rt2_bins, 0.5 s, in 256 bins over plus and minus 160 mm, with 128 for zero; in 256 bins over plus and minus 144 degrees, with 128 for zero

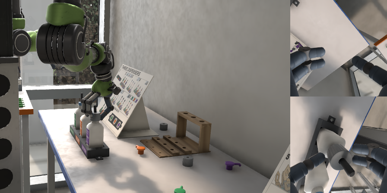R 224 -104 132, -34 -6 -94, -93 -14 35, 46, tips 0 -32 129, 12 31 131, -12 31 130. L 367 385 243, 0 0 -100, -34 94 0, 45, tips 0 32 130, 12 -31 131, -12 -31 131. Base. Camera -479 -1051 464, 69 69 -20, 71 -70 5

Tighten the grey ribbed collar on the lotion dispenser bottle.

0 129 128 127 128 128 134 196 128 133 128 128 122 128 128 122 128 128 128 128 128 128 128 164 128 128 128 128 128 128 128 128 128 128 128 128
